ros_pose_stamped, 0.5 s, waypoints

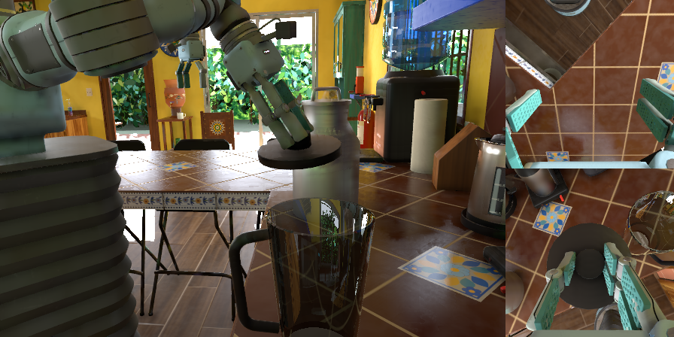R 342 -493 1214, 31 -44 -84, -92 -35 -16, 38. L 551 212 1270, 0 0 -100, 0 100 0, 120. Camera -58 -906 1289, 59 78 -23, 79 -61 -4
right_pose: {position: {x: 0.3422, y: -0.4935, z: 1.2144}, orientation: {x: 0.779, y: -0.561, z: 0.264, w: 0.090}}
right_gripper: {position: 0.0382}
left_pose: {position: {x: 0.5513, y: 0.2116, z: 1.2705}, orientation: {x: 0.000, y: 1.000, z: 0.000, w: 0.000}}
left_gripper: {position: 0.1200}

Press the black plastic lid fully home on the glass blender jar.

right_pose: {position: {x: 0.2940, y: -0.5145, z: 1.2261}, orientation: {x: 0.672, y: -0.695, z: 0.212, w: 0.141}}
right_gripper: {position: 0.0286}
left_pose: {position: {x: 0.5516, y: 0.2120, z: 1.2705}, orientation: {x: 0.000, y: 1.000, z: 0.000, w: 0.001}}
